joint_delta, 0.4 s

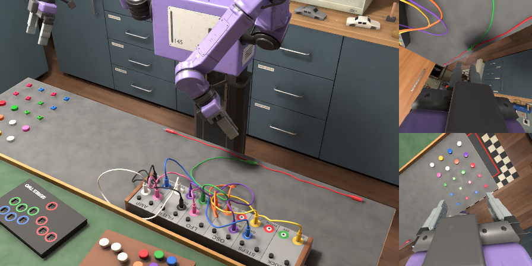R joints 67 117 134 130 65 100 -167, 354 -474 243, 39 -19 -90, -43 -90 0, 94. L joints 148 13 24 118 -30 -90 21, 389 272 123, -13 59 -79, -88 -44 -18, 20. Torso joints 732. Base. Camera 1394 691 972, -70 -37 -62, -46 89 0

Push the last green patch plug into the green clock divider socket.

R500500501499501501499500 L375407505489446458480500 B500500500
